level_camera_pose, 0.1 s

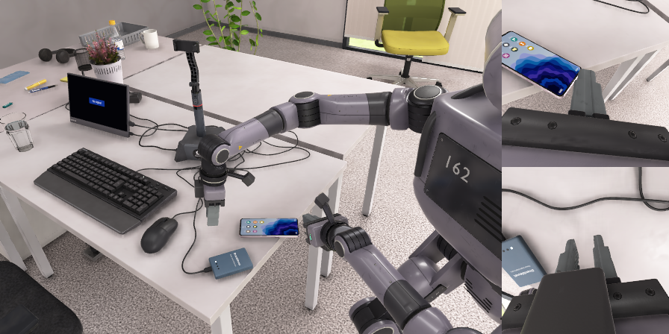R -126 702 771, -11 99 -2, -18 0 98, 24. L 125 707 755, -33 44 84, 93 0 37, 0. Camera 752, -2 58 82, 100 3 0
R469675443489599498482500598024 L531677439467544584593500537000

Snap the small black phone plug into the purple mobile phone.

R470675456491600500490499599024 L532677439468544584593500536000
